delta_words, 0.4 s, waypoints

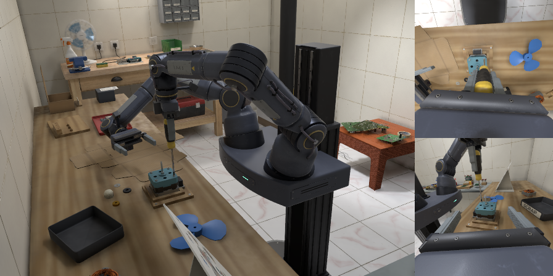R -277 509 1180, 65 7 -76, -76 0 -65, 110. L -139 412 1046, 0 100 0, 28 0 -96, 29. Base. Camera 640, -2 38 92, 100 5 0

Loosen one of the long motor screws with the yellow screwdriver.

R right 0 L left 3 down 2 ccw 56 close 28 B500500500
